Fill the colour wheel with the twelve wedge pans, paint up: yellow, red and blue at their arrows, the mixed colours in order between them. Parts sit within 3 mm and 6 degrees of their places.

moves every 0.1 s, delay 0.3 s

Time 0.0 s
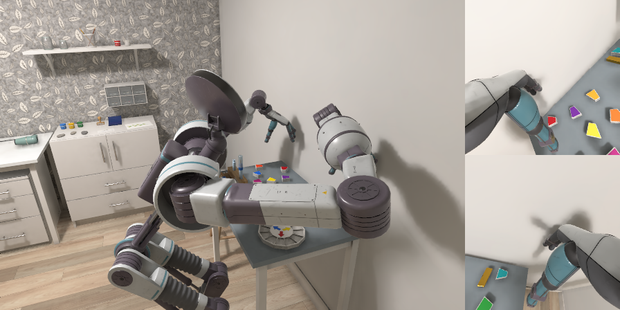C524 R609640518500600500600500504119t521486652i530630654m506630655e572605404 L557653644500600499400500495119t521513652i530370654m506370654e448673665

hold
B498501500
B494505500
B489511500
B483516500
B477521501
B471526501
B467530501
B464533500
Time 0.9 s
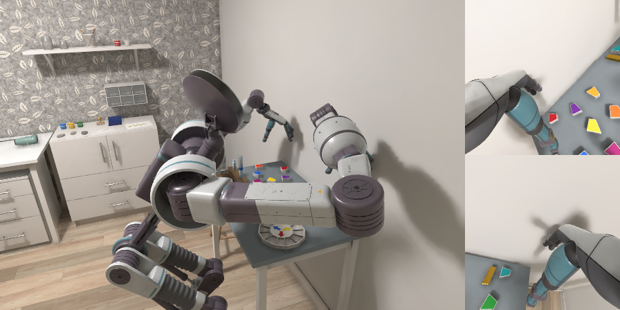C524 R605641521499600500600501504119t521486652i530630654m506630655e568606407 L553653647500600500400500495119t521513652i530370654m506370654e444672668

B461536500
B459538500
B458539501
B457539501
B458538501
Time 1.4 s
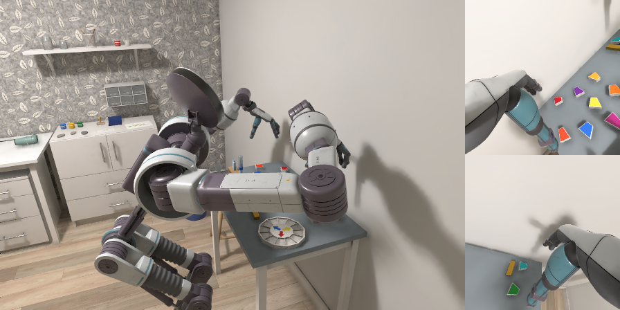C524 R587640537500600500600500505119t521486652i530630654m506630655e550605422 L535653662500600500400500495119t521513652i530370654m506370654e426673683

B459537501
B462535501
B465532500
B469529500
B473525500
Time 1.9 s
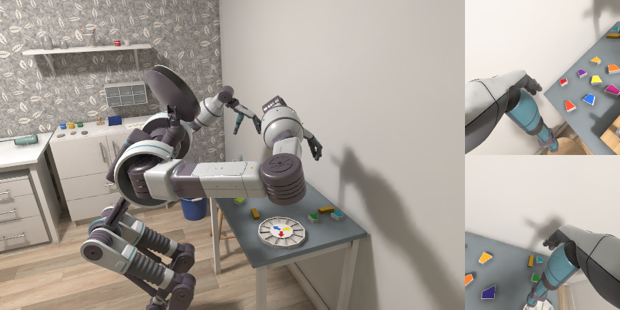C524 R564640556500600500600500505119t521486652i530630654m506630655e528605442 L512653682501600499400500495119t521513652i530370654m506370654e403673702

B478520501
B483515501
B489510500
hold
hold
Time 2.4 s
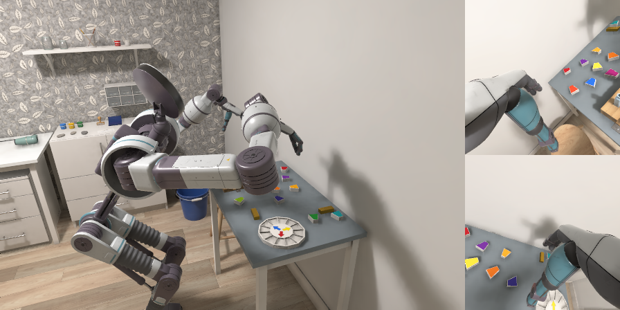C524 R548640570500600500600500505119t521486652i530630654m506630655e512605455 L495653695501600499400501495119t521513652i530370654m506370654e386673715

hold
Lm500501500 B500500500
Li498500500m500515501
Li495500500m500553484
Li493500499m502570455
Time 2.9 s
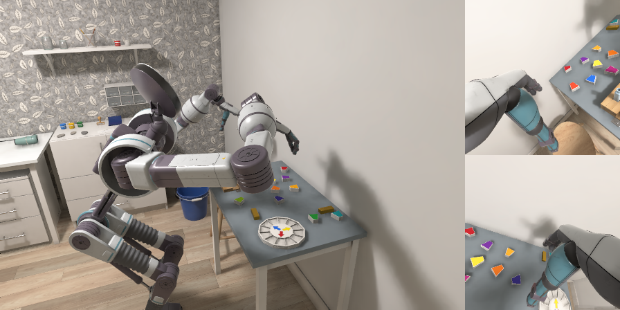C524 R545640572500600500600500505119t521486652i530630654m506630655e509605457 L493653698501600499400501495119t521513652i530370654m506370654e384673718

Li494500499m503556445
Lm503525458
Lm501506482
Lm500502492
Lm500501494
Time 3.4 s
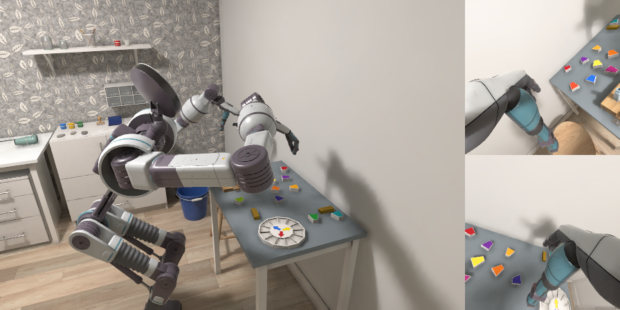C524 R545640572500600500600500505119t521486652i530630654m506630655e509605458 L493653698500600499400500494092t521514652i524371653m507433627e383673718

hold
Ri499500500m500497500 Lm500500498
Ri497500500m500476497
Ri494500499m501442479
Ri493500499m502431450
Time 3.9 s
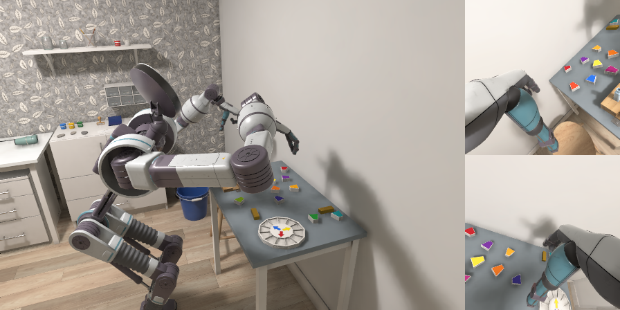C524 R545640572500600500600500505119t521486652i530630654m506630655e509605458 L493653698500600499400500495085t521514652i522371653m508446593e383673718

Rm502450445
Rm502480459
Rm501496483
Rm501499494
Rm500500498
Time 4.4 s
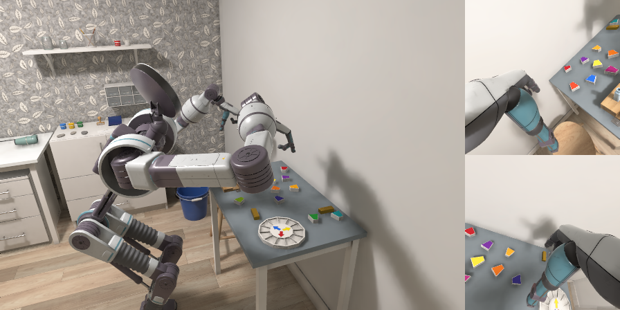C524 R545640572500600500600500505087t521486652i523629653m507558611e509605458 L493653698500600499400500495085t521514652i522371653m508446593e384673718

hold
R500497500e502507503 L500497500
R499491500e503512505 L500491500e500493500
R499484500e503512507 L500484500e501487500
R500477500500500499500e502506508 L499478500500500499500e500481500
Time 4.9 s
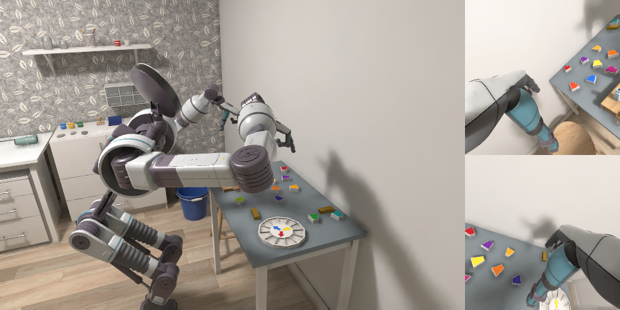C524 R545640572500600500600500505085t521486652i522629653m508554593e509605458 L493653698500600499400500495085t521514652i522371653m508446593e384673718

R500474500e502503509 L499475500e501477502
R500474500e501499508 L500474500e502477502
R500477500e500496507 L500477500e502478501
R500479500e499492506 L500479500e501479500
R500479500e499491505 L500479500e500479500
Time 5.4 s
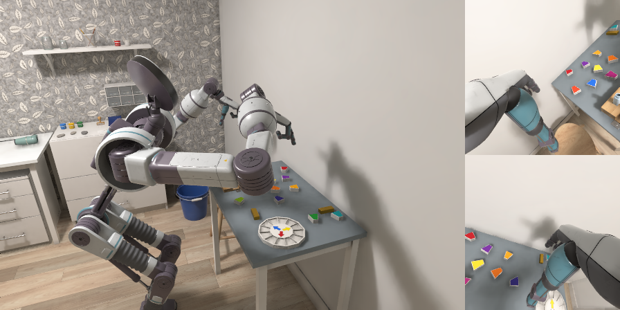C524 R545630572500600500600500505085t521486652i522629653m508555593e511609461 L493642698501600499400501494085t521514652i522371653m508446593e384665718

R500478500e499490505 L500477500e501478501
R500479500e499490505 L500479500e500479501
R500481500e499491505 L500481500e500481500
R500480500e498490505 L500480500e500481500
R500478500e498489505 L500478500e501480500
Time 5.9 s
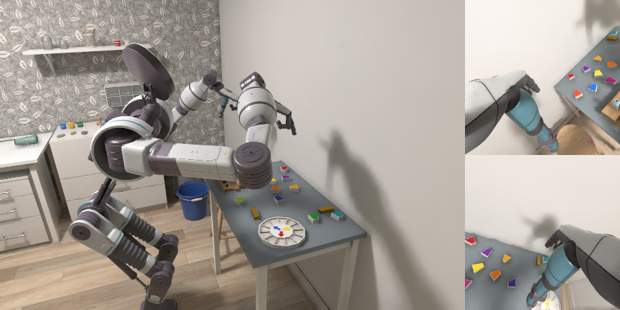C524 R545618572500600500600500505085t521486652i522629653m508555593e510606464 L493630698501600499400501495085t521514652i522371653m508446593e385654719

R500478500e498489505 L500479500e500479500
R500478500e498489506 L500478500e500479500
R500479500e497490506 L500479500e500479500
R500480500e497491506 L500479500e500479499
R500481500e496493507 L500480500e499479499
